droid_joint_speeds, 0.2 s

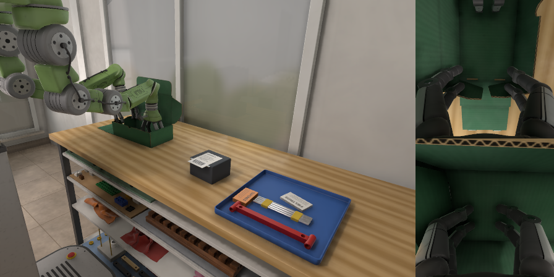R joints -17 13 50 34 41 -119 -39, 572 -51 17, 1 0 -100, -10 99 0, 40, tips 18 -28 147, 18 28 146, -18 28 146, -18 -28 146. L joints 2 5 55 49 68 -138 59, 563 144 76, 1 -26 -96, -100 -5 0, 80, tips 18 48 146, 18 -48 147, -18 -48 146, -18 48 147. Torso joints 710. Base. Camera -262 -1056 508, 74 57 -36, 62 -78 3

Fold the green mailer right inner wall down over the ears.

[0.00, 0.00, 0.00, 0.00, 0.00, 0.00, 0.00, 0.65, 0.000, 0.000, 0.000, 0.000, 0.000, 0.000, 0.000, 0.000, 0.000, 0.000, 0.000, 0.000, 0.21, -0.04, 0.25, -0.13, 0.34, -0.21, 0.03, 0.37, 0.000, 0.000, 0.000, 0.000, 0.000, 0.000, 0.000, 0.000, 0.000, 0.000, 0.000, 0.000, 0.000, 0.000, 0.000, 0.00]
